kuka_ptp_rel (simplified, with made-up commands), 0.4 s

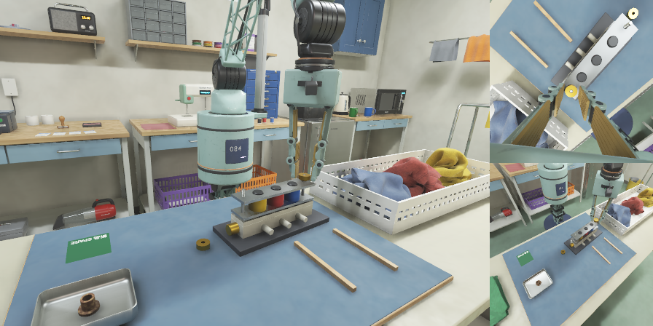R joints 10 39 109 0 31 -138, 748 -129 147, 0 0 -100, -80 -60 0, 36. Torso joints 161. Base. Camera 1240 -587 354, -83 47 -29, 49 87 3

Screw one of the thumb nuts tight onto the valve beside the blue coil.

PTP_REL {A1 0.06, A2 0.03, A3 -0.10, A4 -0.01, A5 0.11, A6 -8.22}
GRIP(22.7)
